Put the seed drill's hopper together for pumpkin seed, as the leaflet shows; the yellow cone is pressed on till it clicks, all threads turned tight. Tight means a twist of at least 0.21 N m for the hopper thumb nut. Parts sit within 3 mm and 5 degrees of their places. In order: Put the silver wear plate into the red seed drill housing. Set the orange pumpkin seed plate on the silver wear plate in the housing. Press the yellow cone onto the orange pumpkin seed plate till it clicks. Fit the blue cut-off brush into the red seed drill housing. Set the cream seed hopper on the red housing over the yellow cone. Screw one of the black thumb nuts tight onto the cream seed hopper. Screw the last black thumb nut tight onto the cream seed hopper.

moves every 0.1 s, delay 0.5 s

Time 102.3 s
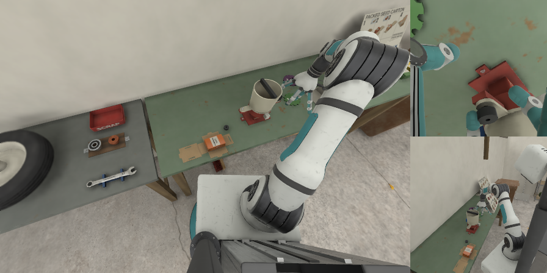C561 R612657390476597492408474469081t500455647i612464630m527536646r460539648l390464632e579554315

R487502510r494516504
R492501515r489516505
R500500515r484511504
R508499514r482505503
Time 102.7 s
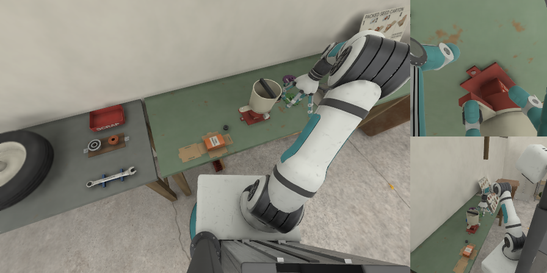C561 R610656386475597492408474470065t500455647i612464630m527536646r477521643l390464632e577551313

R514499508r485497501
R516499501r491491500
R515498493r498487500
R512499488r504485499
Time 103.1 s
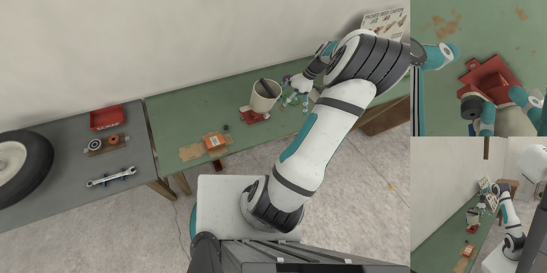C561 R605657389475597491409474468071t500455647i612464630m527536646r488539645l390464632e576552315

R506499485r511485499
R499500484r517486498
R492500486r520491498
R487501489r520499499
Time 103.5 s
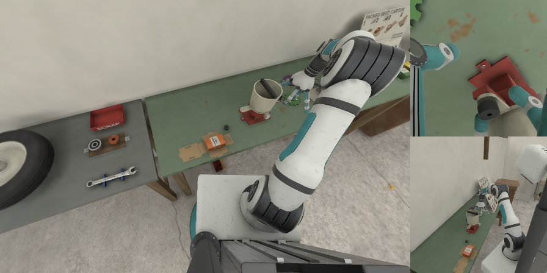C561 R610657392476597491409474469085t500455647i612464630m527536646r465550648l390464632e579555317

R483501496r514506501
R483502504r506511503
R487502511r499513504
R493502514r491514505
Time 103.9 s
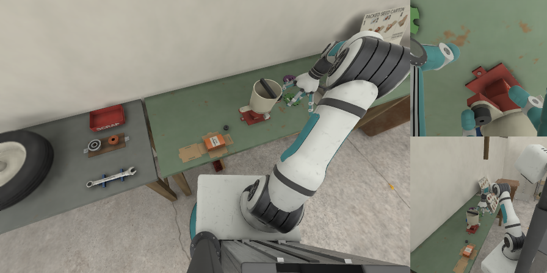C561 R612656388476597492408474470078t500455647i612464630m527536646r458531646l390464632e579552314

R500501515r486515506
R506500514r480513506
R511500510r477506505
R515499504r480496502
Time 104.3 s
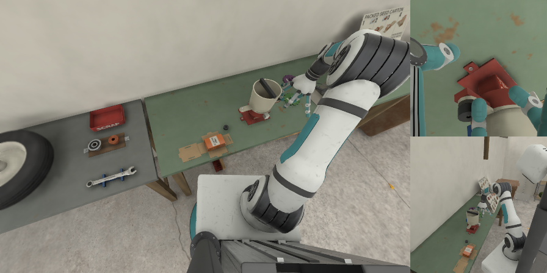C561 R607656387475597492408474469062t500455647i612464630m527536646r487525642l390464632e576550313

R516498496r487488500
R514499489r497483499
R507499485r504478498
R501499484r513476498
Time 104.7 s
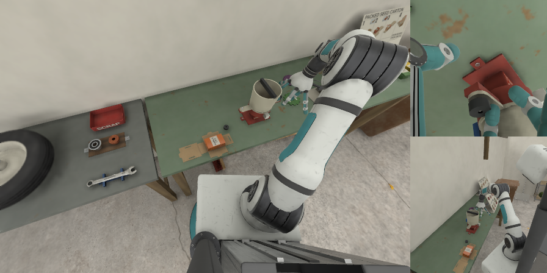C561 R607657392475596491409474468077t500455647i612464630m527536646r488549646l390464631e577553317

R495499486r519476498
R490500489r527478497
R488501494r532482497
R488501499r535486497
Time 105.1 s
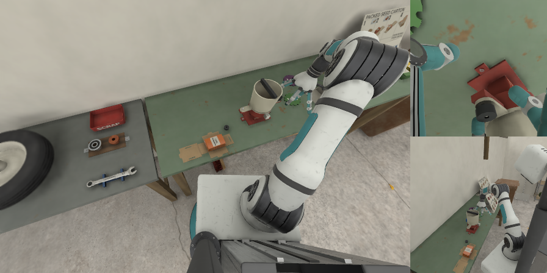C561 R612657391475597492409474469090t500455647i612464630m527536646r456554647l389464631e580554316

R492501504r536490496
R496501507r534495497
R503502508r531499496
R509502506r527500496
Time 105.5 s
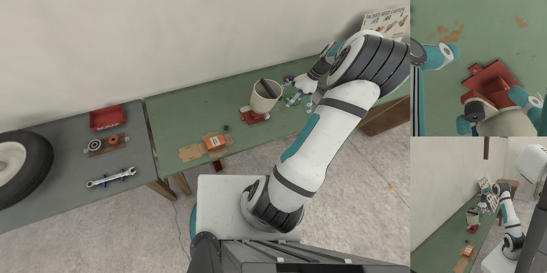C561 R609656387476597493408475470086t500455647i612464630m527536646r447534645l389464631e577551312

R514501502r523501497
R515500496r518503498
R513500491r514509500
R509500488r506511501
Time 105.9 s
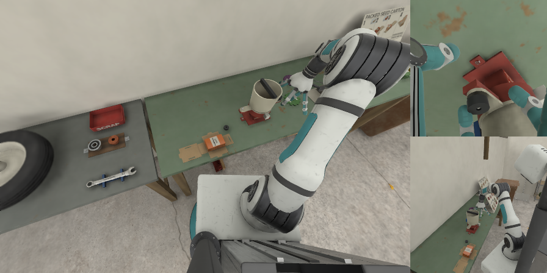C561 R605656390476597493408474470072t500455647i612464630m527536646r464524644l389464631e576551314

R503499487r489509504
R498499487r485508504
R492499489r486505503
R487499493r492503501
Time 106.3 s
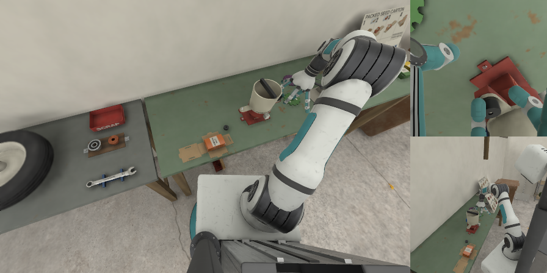C561 R610656392476597492408474470062t500455647i612464630m527536646r486523642l389464631e578555316

R483499499r492504501l497499497
R481500504r491505502
R483500512r490505502
R486499517r490503502
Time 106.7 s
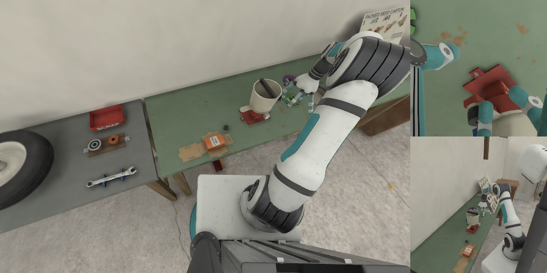C561 R612657387476597492408474469069t500455647i612464630m527536646r484535645l389464631e579552314

R492499513r492500501
Rr498498500
Rr502497499
hold
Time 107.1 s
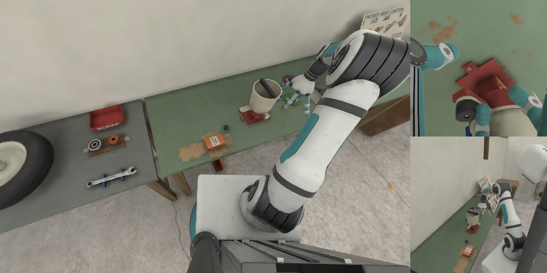C561 R606657387476597491409474469071t500455647i612464630m527536646r480537645l389464631e576550313

Rr503499500
R504499498
R509499497r501500500
R512499500
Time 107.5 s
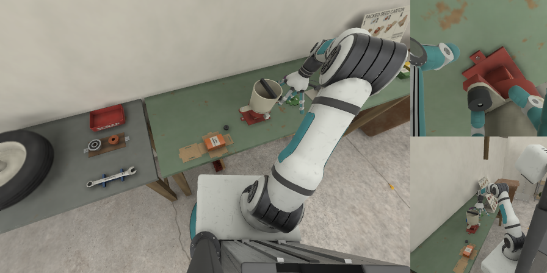C561 R602657391476597491408474469077t500455647i612464630m527536646r470539647l388464630e575552315

R513499505
R515499504r503494499
R516499500r504490498
R515499493r508488498
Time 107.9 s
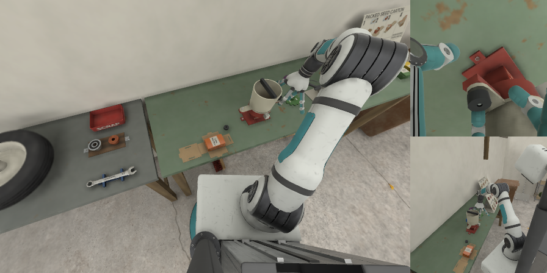C561 R603657391476597491408474469074t500455647i612464630m527536646r473537647l388464630e575552315

R512500487r511488498
R505500484r512489498
R497499483r510495499
R490499487r507501500
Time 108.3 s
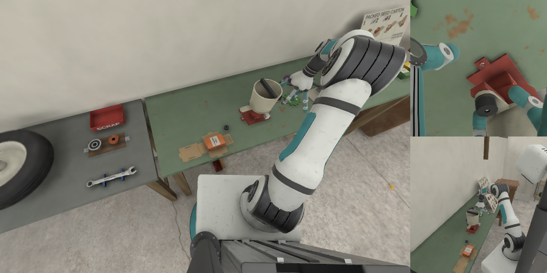C561 R608657393476597491408474469080t500455647i612464630m527536646r468545648l388464630e578554317

R486500492500499500500r504505501
R483501498r502509502
R481501503r498512502
R481500512r494512503
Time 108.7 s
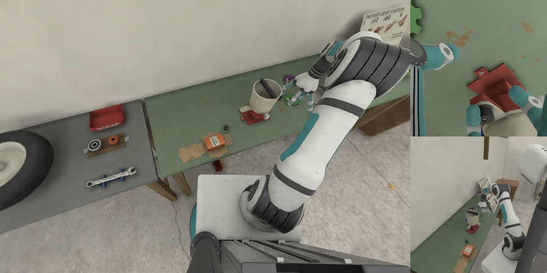C561 R612657389476597492408474470071t500455647i612464630m527536646r471529645l388464630e579553315

R484500517r492511503
R492499513r492508502
Rr493501501
Rr496497500
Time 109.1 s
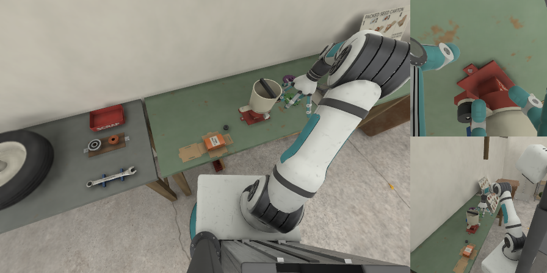C561 R608657386475597492409474469065t500455647i612464630m527536646r483527644l388464630e577550313

Rr498495499
R499499499t500502500i501500499m499499500l499500499
R499499500t500505500m497497500r502495500
R498498500500500501500r502496500
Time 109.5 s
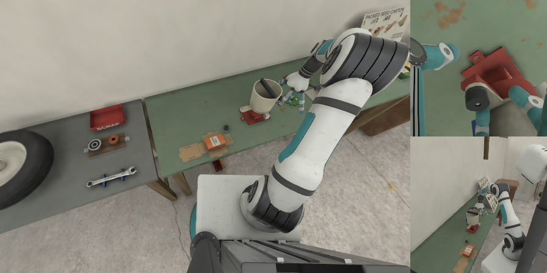C561 R602657391476597491409474469075t500455647i612464630m527536646r477540647l388464630e575551315

R498498500500500502500t500505500m497497500r503496500
R498497501499500502500t500505500m498496500r503496500l498499498
R498497501t500505500m498496500r503496500
R497498501500500501500t500505500m498496500r503496500
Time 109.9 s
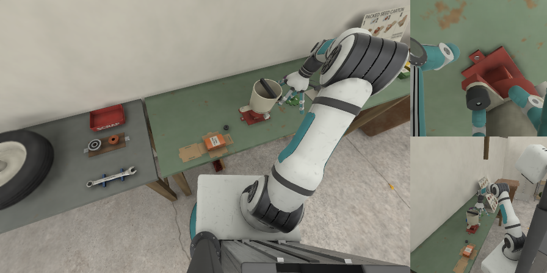C561 R602657391476597492409474469074t500455647i612464630m526536646r473537646l388464630e575551315

R497497501500500502500t500505500m497497500r503496500
R497497500t500505500m497497500r503496500
R498497501500500502500t500505500m497497500r503496500
R497497501500499502500t500505500m498497500r503496500
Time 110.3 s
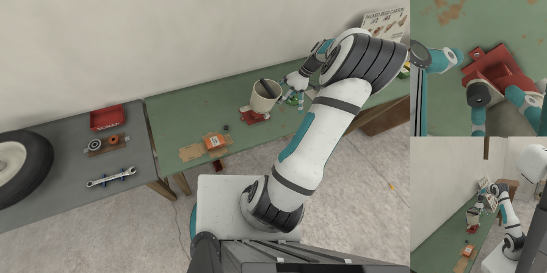C561 R601656392473596491409472469063t500461647i611464631m523532646r476533646l389464631e575552316

R497498500500494502500t500505500m498496500r503496500
R497498500501489502500t500505500m498496500r503496500
R498499500502485501500t500505500m498497500r503496500
R498499499503483501500t500505500m497497500r503496500
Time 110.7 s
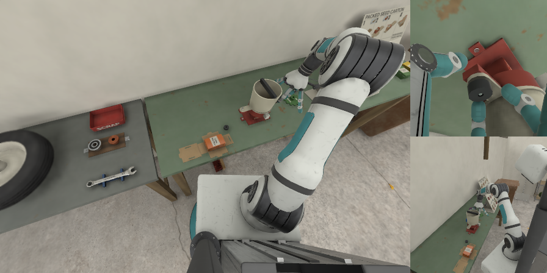C561 R600655393472595490410470469052t500468646i611464631m520528646r479528646l388464630e575552316

R497499499503484501500t500505500m497497500r503496500
R498499499503487499500t500505500m497497500r503496500
R498499498502492498500t500505500m497496500r503496500
Rt500499500m498496500r503496500
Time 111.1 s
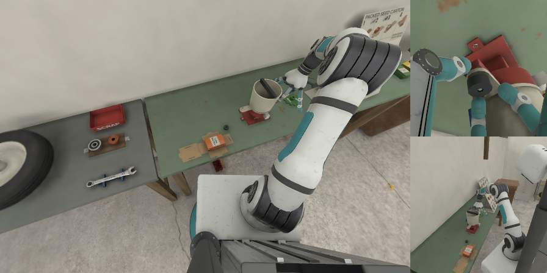C561 R599655393470595488414467461041t500474646i611464631m518524646r483524647l388464630e575554317

R498499498501500499500t500499499m498496500r503496499
Rt500500499m497496500r500500499
Rm497496500
R500499499499502500500m497496500r500501500
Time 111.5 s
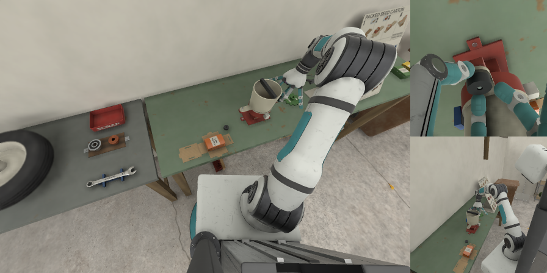C561 R598655393472595485425469441031t500479647i611464631m515521646r486519647l388464630e574554318

R500499499498509500500t500508496m497495497r504495497
R500499499498517499500t500522487i499500500m489485489r512484490l502501502
R500499499498521498500t500528481i496501503m485480483r515479485l506502505
R500499498497522499500t500526483i494502505r514481486l508502507
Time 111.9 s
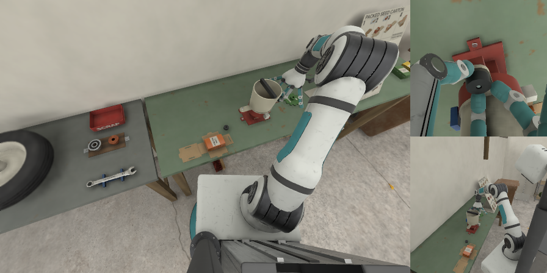C561 R597654393474596486426472439027t500478647i611464631m513517647r487516647l388464630e573553317

R500498498497522499500i495502504m484481484l508502506
R500498498497522499500t500528481i497501502m482479481r515479484l505502504
R500498497497522500500t500531478i498500501m480476478r516476481
R500498498497521500500t500532476m479475477r518476480l504502503
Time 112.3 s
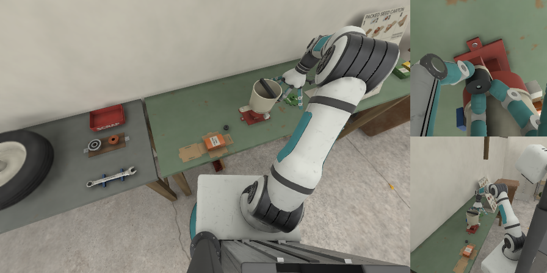C561 R597654393473596488419471450024t500479646i610464632m512515647r488516646l388464630e574553317

R499498498496521500500t500533475i502499499m478474475r519475478l502501502
R499498498497520500500
R499498498498513500500
hold
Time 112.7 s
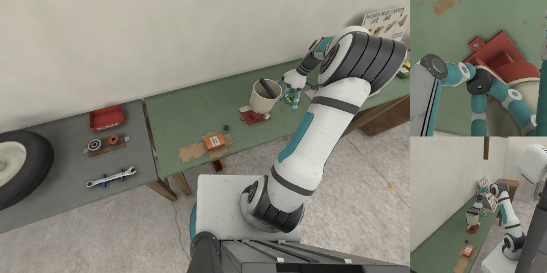C561 R597655393472596493406471481022t500481645i600468640m512515646r489515645l398467638e574551315

hold
R500499499500500500500
Ri499501500m477474474
hold
